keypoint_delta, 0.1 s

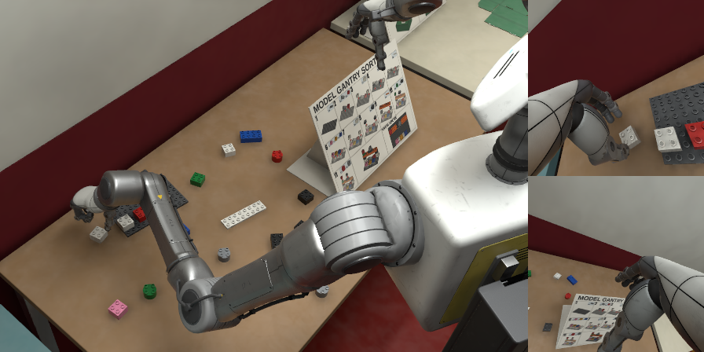R 277 805 1130, 0 100 0, -37 0 93, 104, tips 9 -10 133, 25 112 135, 7 113 135, -11 113 131. L -329 1238 960, 0 100 1, 88 0 -47, 45, tips 14 -20 134, 26 -81 136, 7 -81 135, -11 -44 71. Base. Camera 1306, 5 74 67, 100 -7 0

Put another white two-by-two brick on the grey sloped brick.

R501500500499500500499500500 L497509498499499500498499497t500500500i500500500m500500500r500500500 B500500500
